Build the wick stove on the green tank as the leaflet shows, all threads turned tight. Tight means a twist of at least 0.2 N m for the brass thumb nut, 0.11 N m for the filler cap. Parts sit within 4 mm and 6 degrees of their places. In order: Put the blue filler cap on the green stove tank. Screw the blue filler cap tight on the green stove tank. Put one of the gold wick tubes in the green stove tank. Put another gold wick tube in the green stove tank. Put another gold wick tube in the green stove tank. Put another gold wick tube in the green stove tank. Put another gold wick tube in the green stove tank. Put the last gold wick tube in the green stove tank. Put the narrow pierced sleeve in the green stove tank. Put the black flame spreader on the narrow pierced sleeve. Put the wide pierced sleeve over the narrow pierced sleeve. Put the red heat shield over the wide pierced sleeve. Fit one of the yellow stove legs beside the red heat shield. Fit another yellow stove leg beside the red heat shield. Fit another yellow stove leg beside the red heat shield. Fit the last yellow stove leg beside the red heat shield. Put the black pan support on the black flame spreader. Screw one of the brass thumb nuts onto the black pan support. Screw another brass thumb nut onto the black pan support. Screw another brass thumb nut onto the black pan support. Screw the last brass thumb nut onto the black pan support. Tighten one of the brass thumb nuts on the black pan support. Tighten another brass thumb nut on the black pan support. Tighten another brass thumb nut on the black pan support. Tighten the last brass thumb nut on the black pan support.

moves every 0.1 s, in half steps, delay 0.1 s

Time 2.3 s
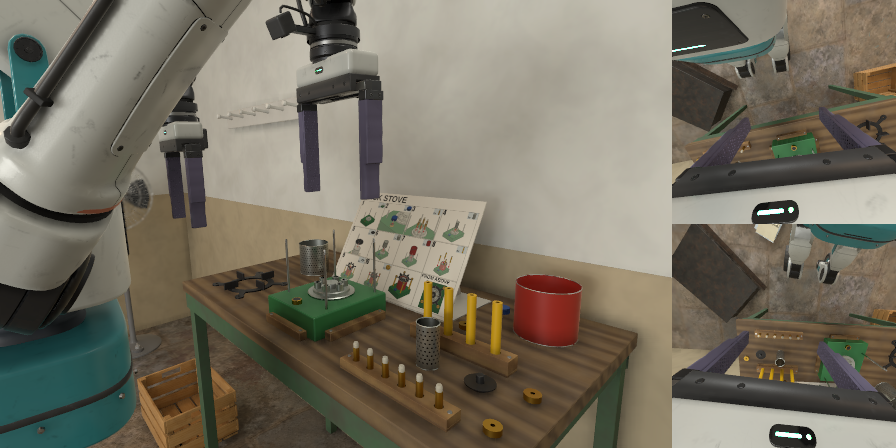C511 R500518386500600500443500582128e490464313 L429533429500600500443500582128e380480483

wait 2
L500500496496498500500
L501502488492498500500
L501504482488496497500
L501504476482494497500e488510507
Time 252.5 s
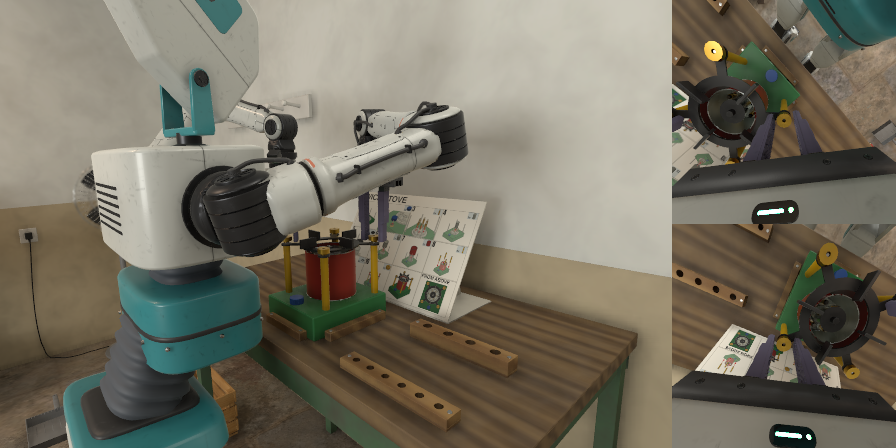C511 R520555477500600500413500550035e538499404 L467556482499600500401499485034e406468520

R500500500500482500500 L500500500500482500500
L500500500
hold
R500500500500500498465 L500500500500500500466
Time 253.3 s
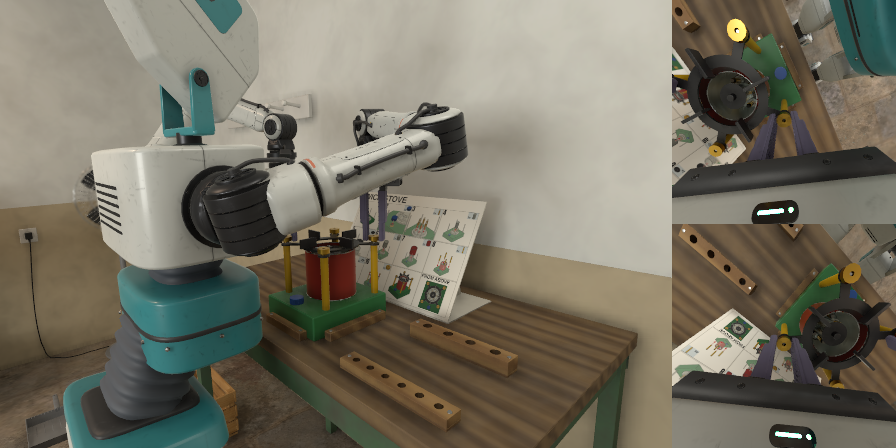C511 R520555477501600501404500530026e538499405 L467556482500600500407500463024e405466518

hold
L500500500500502500500
R500502500500520502500 L500500500500520500500
R500502500500548502500 L500500500500548500500e501512512
R500502500500576500500 L500500500500576500500
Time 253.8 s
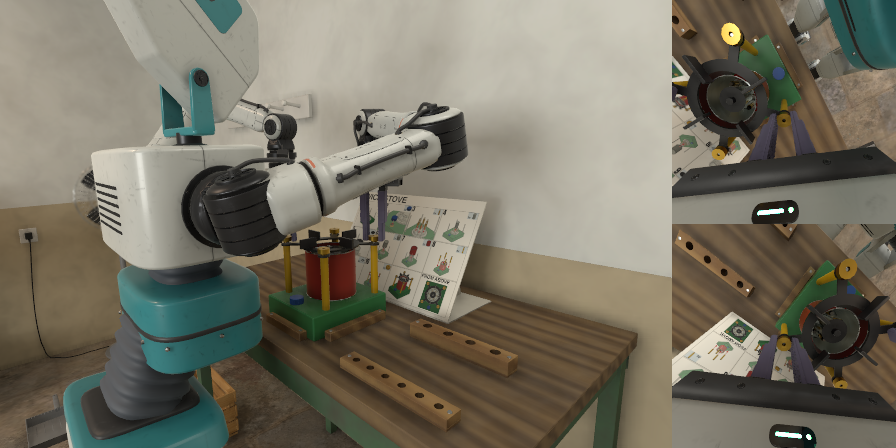C511 R520555477500600500408500540026e538499405 L467556482500600500403500474024e406467519

R500502500500596500500 L500500500500596500500
R500502500500606502500e494482498 L500500500500606500500e507532524
R500502500500608502500 L500500500500608500500
R500502500500610500500 L500500500500608500500e507530522
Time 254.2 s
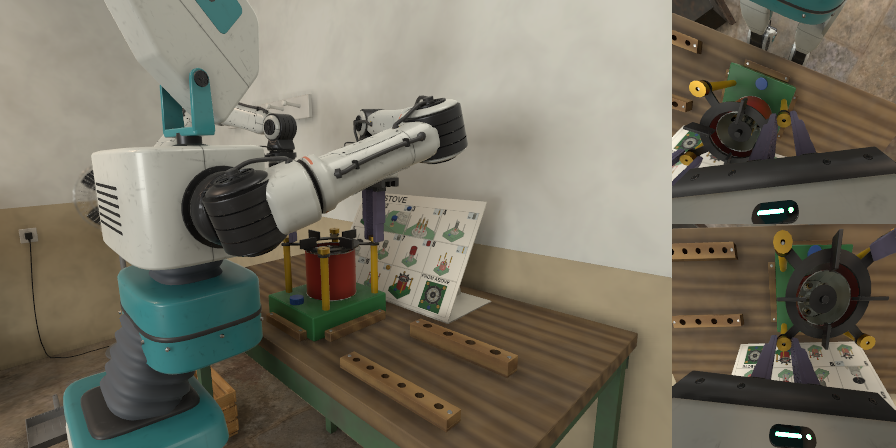C511 R520555477500600500459500591026e538496404 L467556482500600500411500545024e407473524

R500502500500610500500 L500500500500610500500
R500500500500610500500 L500500500500610500500e509530518
R500502500500610500500 L500500500500608500500
R500502500500608500500 L500500500500608500500e507528514
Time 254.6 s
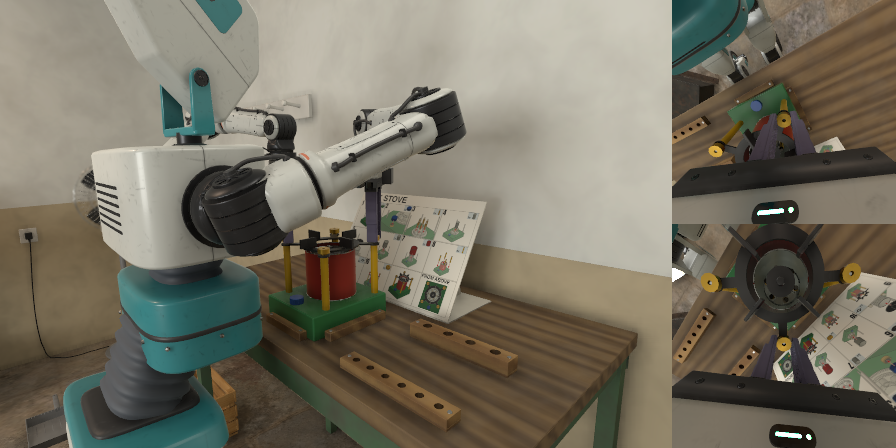C511 R520555477500600500540500592026e536493404 L467556482500600500473500596024e409480529

R500502500500608500500 L500500500500610502500
R500502500500610500500e490478496 L500500500500610500500e509526512
R500500500500610500500 L500500502500610500500
R500500500500610500500 L500500502500610500500
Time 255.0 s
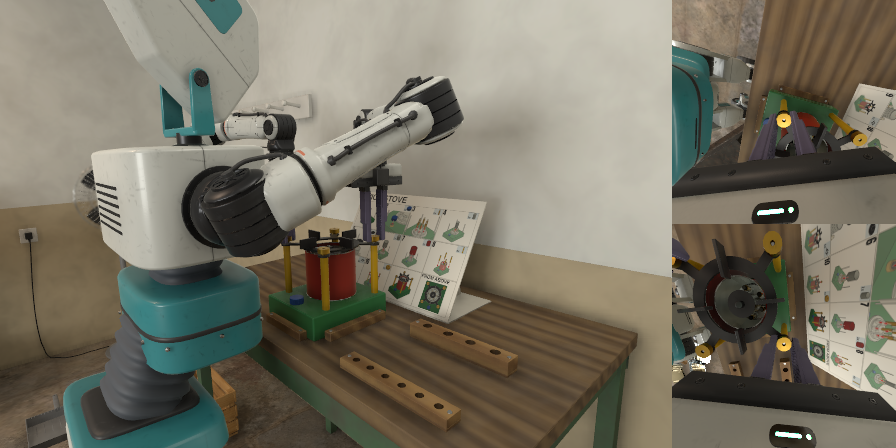C511 R520555477500600500595500532026e535489403 L467556482500600500554500584024e411486532

R500500500500610500500 L500500502500608500500e508522508
R500502500500610500500 L500500502500608500500
R500502500500608500500 L500500502500610500500
R500500500500608500500e484474497 L500500502500610500500e510522506
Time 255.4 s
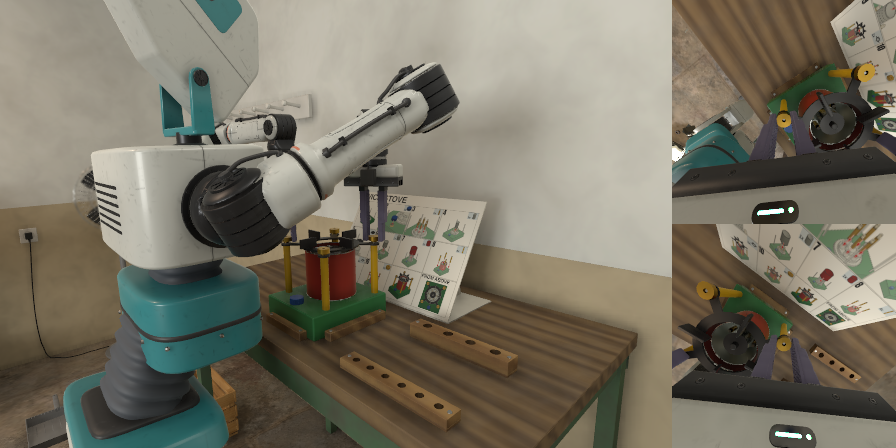C511 R520555477500600500588500452026e533485403 L467556482500600500598500517024e413492534

R500500500500610500500 L500500502500608500500
R500500500500610500500 L500500502500608500500
R500500500500610500500 L500500502500610500500e508522504
R500500500500610500500 L500500502500610500500
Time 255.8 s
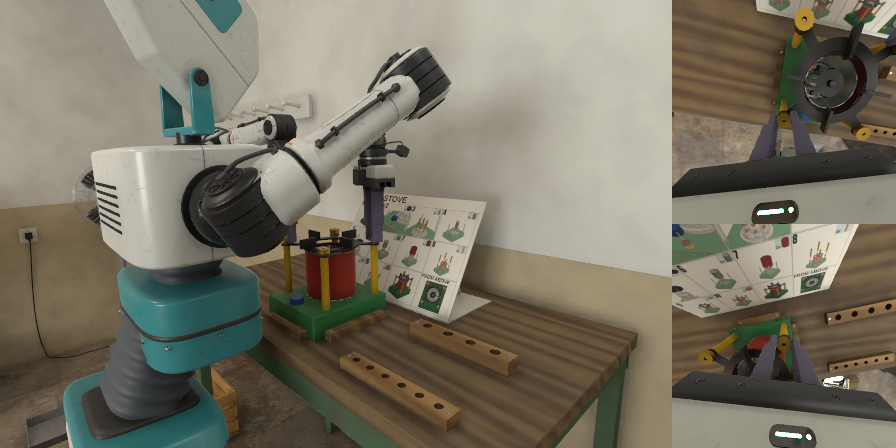C511 R520556477500600500523500403026e529479403 L467556482500600499579500439024e415498536

R500500500500608500500e476472501 L502500502500610500500
R500500500500608500500 L502500502500610500500
R500500500500608500500 L502500502500608498500e506518502
R500500500500596500500 L502500500500596500500
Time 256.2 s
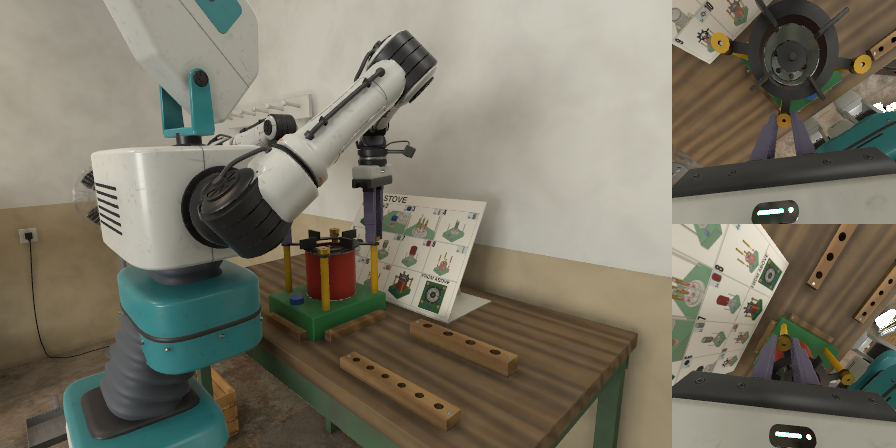C511 R520556477500600500444500417026e524474403 L467556482500600499508499400024e417503536

R500500500500578500500 L502500500500578500500
R500500500500548500500 L502500500500548498500
R500500500500520500500 L502500500500518498500
L502500500500504500500
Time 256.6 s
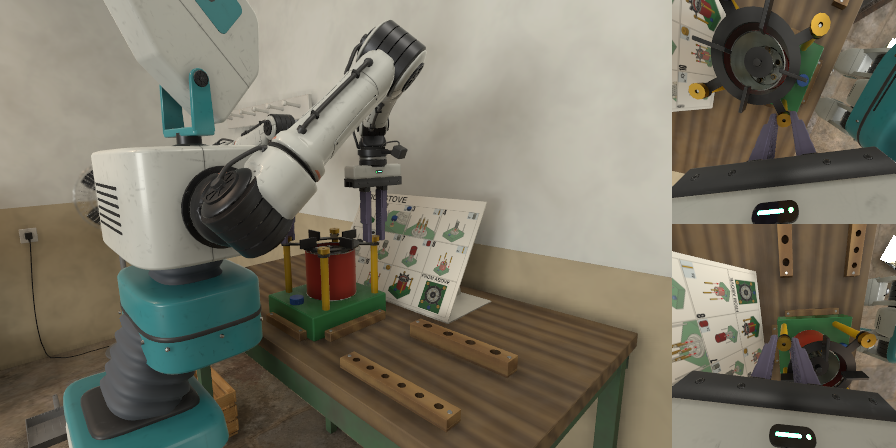C511 R520556477500600500412500453026e521470404 L467556482500600500460500408024e419506537

hold
R500500500500498500510 L502500500500500500510
R500500500500498500509
hold
hold
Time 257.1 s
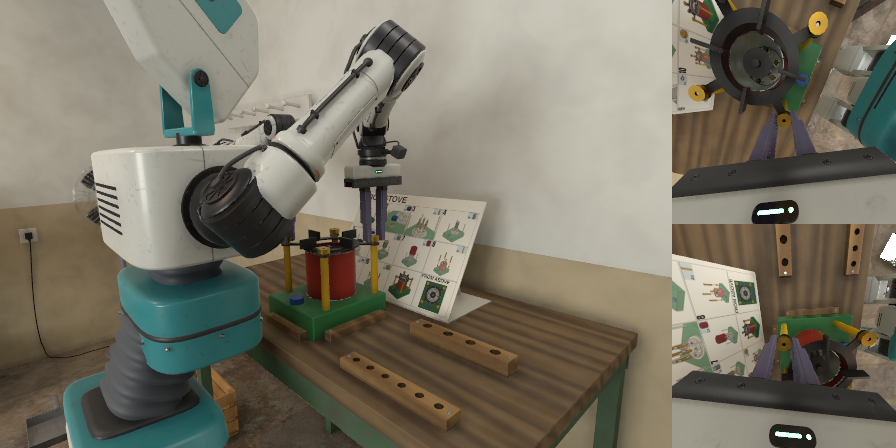C511 R520556477500600500411500454026e521470404 L467556482500600500459500409024e419506537

L500500500500498500500
hold
hold
R500500500500480500500 L500500500500480500500
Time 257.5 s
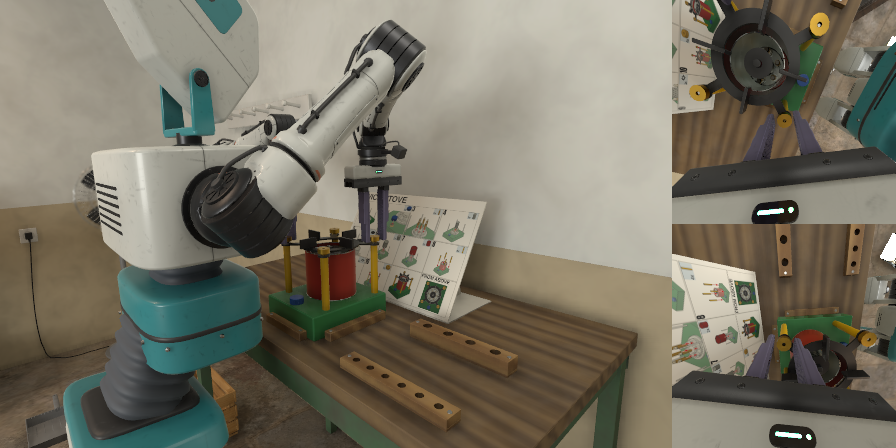C511 R520556477500600500412500453035e521470404 L467556482500600500460500408034e419506537

R500500500500454500500 L500500500500452500500
R500502500500426500500 L500500500500426500500e492480498
R500500500500404500500 L500500500500404500500
R500500500500394500500 L500500500500394500500
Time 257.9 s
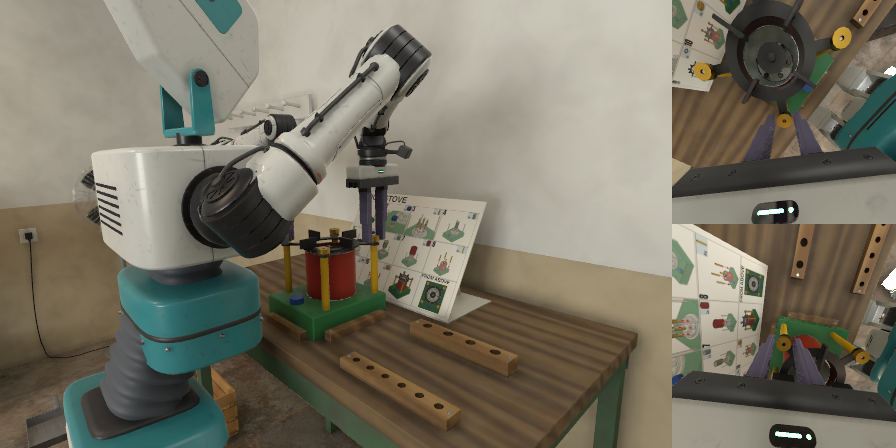C511 R520556477500600500432500427035e523472403 L467556482500600500492500400034e418504537

R502500500500390500500 L500500500500392500500e490474496
R502500500500390500500 L500500500500390500500
R500500500500392500500e514518499 L500500500500390500500
R500500500500392500500 L500500500500390500500
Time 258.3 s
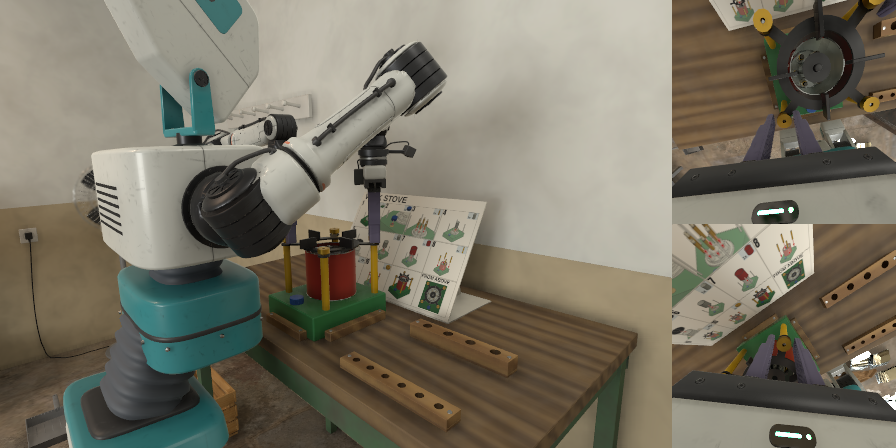C511 R520556477500600500507500400035e528478403 L467556482500600500568500426034e415499536

R500500500500390500500 L500498500500390500500e490472494
R500502500502390500500 L500500500500392500500
R500502500502392500500 L500500500500392500500
R500500500500392500500 L498500500500390500500e490474492
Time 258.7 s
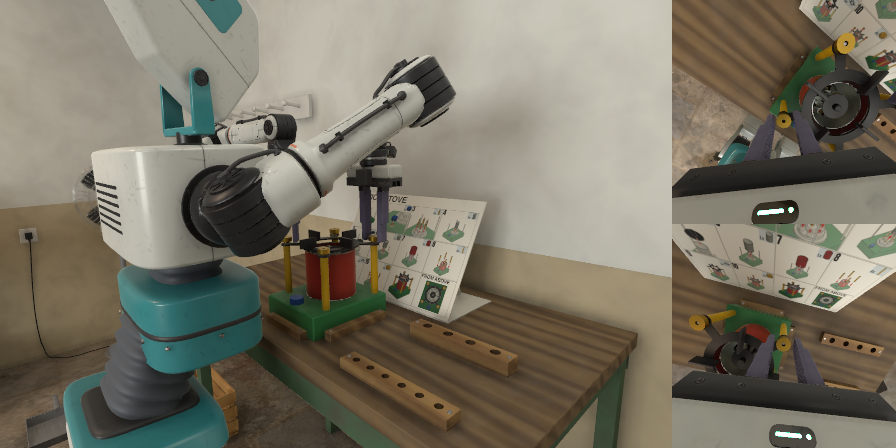C511 R520556477500600500579500438035e532483403 L467556482500600500600500500034e413494535

R500500500500390500500 L500500500500390500500
R500500500500390500500 L500500498500392500500e493472488
R500500500500392500500 L500500500500392500500
R500500500500392498500e506514502 L500500500500390500500e491472488
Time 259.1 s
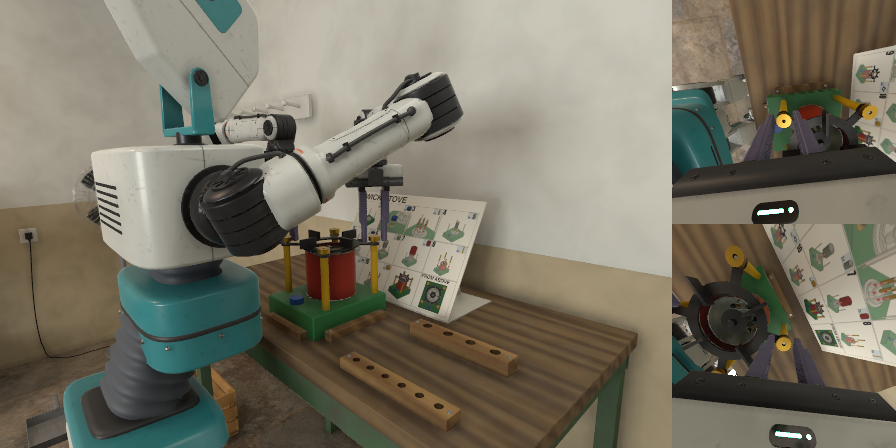C511 R520556477500600500599500516035e535488403 L467556482500600500567500574034e411488533

R500500500500390500500 L500500500500390500500
R498500500500390500500 L500500500500390500500
R500500500500392500500 L500500500498392500500e489472485
R500500500500390500500 L500500500498392500500
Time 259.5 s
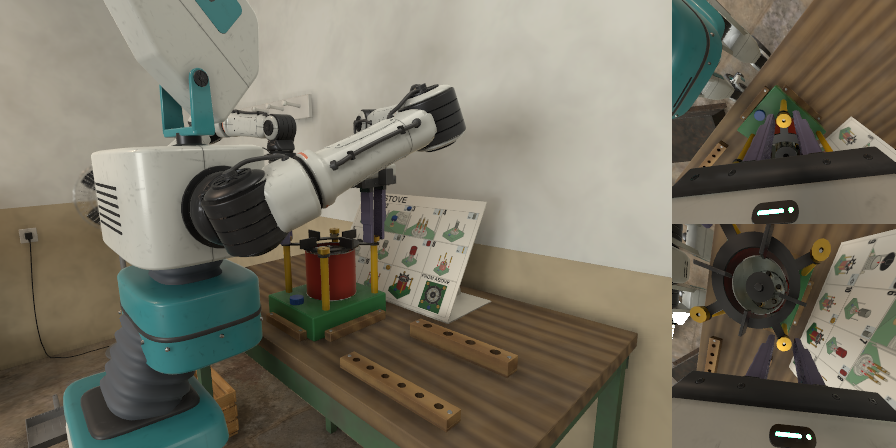C511 R520556477500600500554500584035e536492403 L467556482500600500490500599034e410482530

R500500500500390500500 L500498500500390500500
R500502500500392500500e504510502 L500500500500390500500e493466478
R500502500500392500500 L500500500500392500500
R500500500500390498500 L498500500500392500500
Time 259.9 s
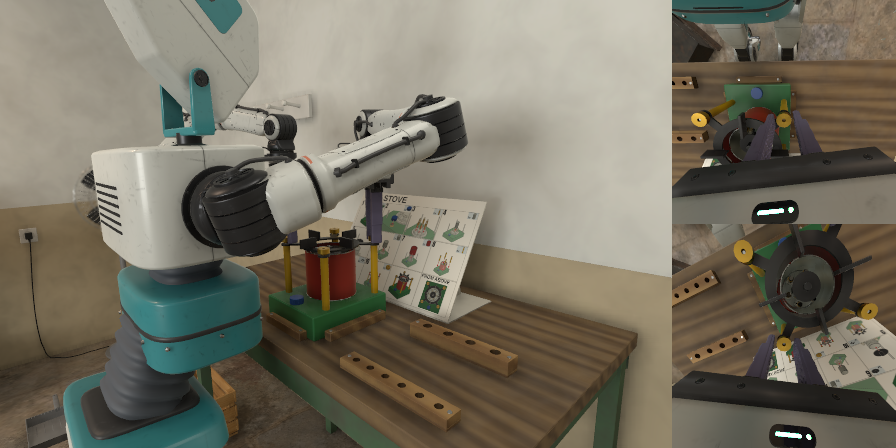C511 R520556477500600500475500597035e538496404 L467556482500600500419500559034e408475526

R500500500500390498500 L500500500500392500500e491468474
R500500500500404500500 L500500500500404500500
R500500500500422500500 L500498500500422500500
R500500500500452500500 L500500500500452500500
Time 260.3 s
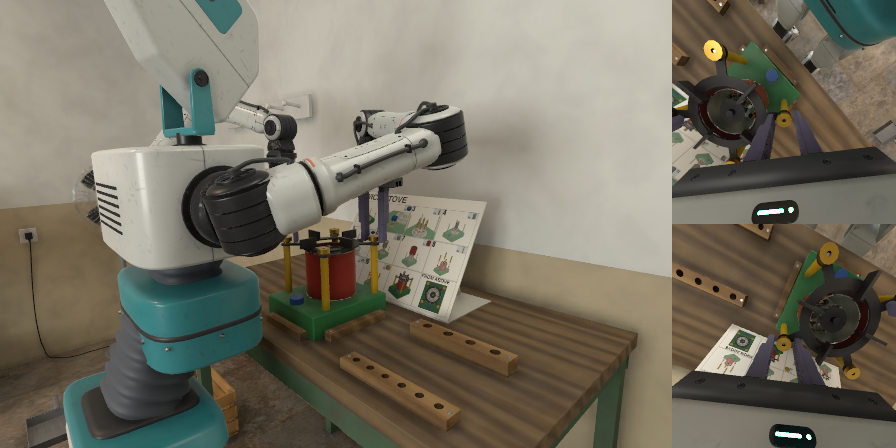C511 R520556477500600500413500550035e538499404 L467556482500600500401500485034e406468521

R500500500498482500500 L500500500500482500500
L500500500
hold
R500500500500500500465 L500500500500500500466
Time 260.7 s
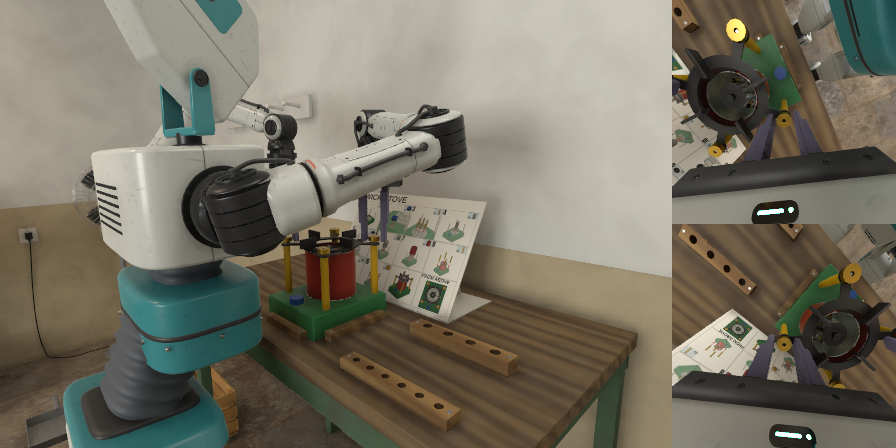C511 R520556477500600500404500530035e538500405 L467556482500600500407500463034e406467519

hold
hold
hold
hold
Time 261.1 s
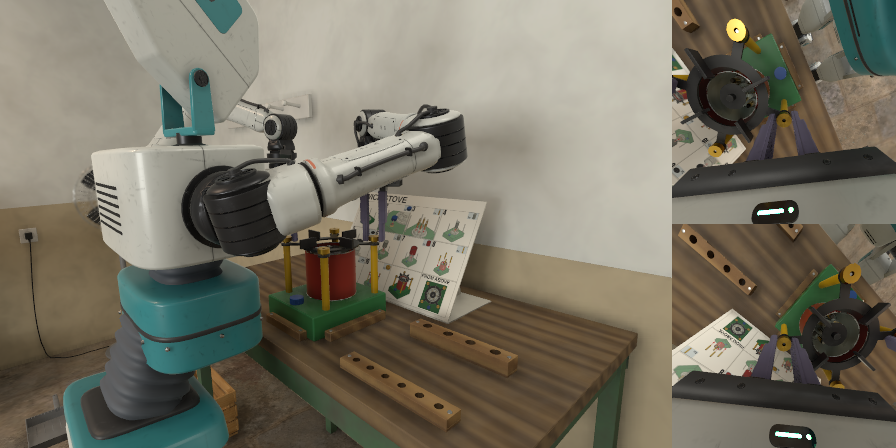C511 R520556477500600500404500529026e538500405 L467556482500600500407500463025e406467519

hold
R500500500500502500500
R500500500500520500500 L500500500500520500500e498502502
R500500500500548500500 L500500500500548500500
R500500500500576500500e498486494 L500500500500576500500
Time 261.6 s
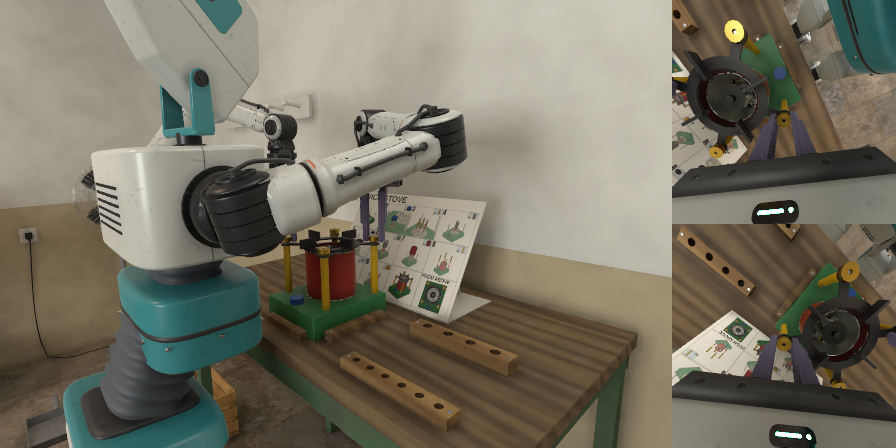C511 R520556477500600500406500535026e538500405 L467556482500600500405500469024e406467519

R500500500500596500500 L500500500500596500500
R500500500500606500500 L500500500500606500500e507532526
R500500500500608500500 L500500500500608500500
R500500500500608500500 L500500500500610500500e507530522
